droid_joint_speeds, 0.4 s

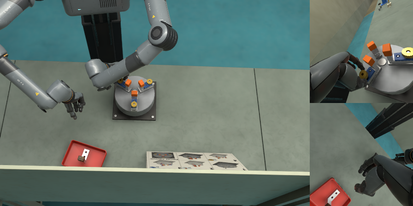R joints 75 65 -93 96 -74 59 48, 508 -151 207, 52 8 -85, -83 27 -48, 33, tips 16 22 123, 26 72 125, 6 72 124, -13 41 66. L joints 87 26 -110 93 -79 87 19, 339 58 152, 1 0 -100, 49 -87 0, 13, tips 16 -27 124, 26 -69 125, 6 -45 64, -14 -43 57. Torso joints 880. Camera 1108 42 1641, -38 10 -92, 15 99 5

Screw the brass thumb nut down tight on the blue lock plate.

[0.00, 0.01, 0.00, 0.00, 0.00, 0.00, 0.00, 0.66, 0.000, 0.000, 0.000, 0.000, 0.000, 0.000, 0.000, 0.000, 0.000, 0.000, 0.000, 0.000, -0.33, 0.44, 0.18, -0.11, 0.57, -0.38, 1.06, 0.81, 0.002, 0.014, 0.000, 0.000, -0.007, 0.000, 0.000, 0.003, 0.012, 0.000, 0.003, 0.012, 0.000]
